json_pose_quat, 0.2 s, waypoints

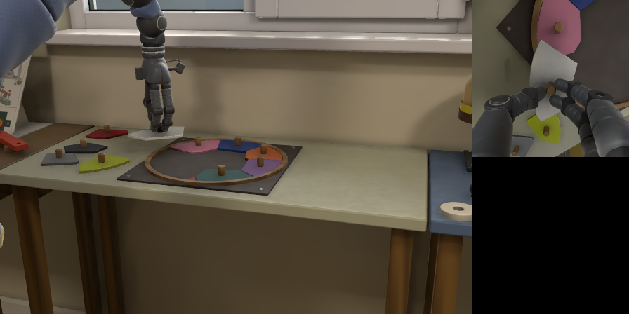R 727 79 86, 0 1 -100, -36 -93 -1, 7, tips 0 -17 176, 15 15 178, -15 9 177. Base. Camera -231 -1037 455, 72 63 -31, 65 -76 -2
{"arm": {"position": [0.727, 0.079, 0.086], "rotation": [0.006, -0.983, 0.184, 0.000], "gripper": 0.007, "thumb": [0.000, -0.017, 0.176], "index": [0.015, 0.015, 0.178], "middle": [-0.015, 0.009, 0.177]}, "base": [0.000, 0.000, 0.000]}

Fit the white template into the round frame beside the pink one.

{"arm": {"position": [0.719, 0.054, 0.086], "rotation": [0.002, -1.000, 0.002, 0.000], "gripper": 0.000, "thumb": [0.000, -0.015, 0.176], "index": [0.015, 0.011, 0.177]}, "base": [0.000, 0.000, 0.001]}
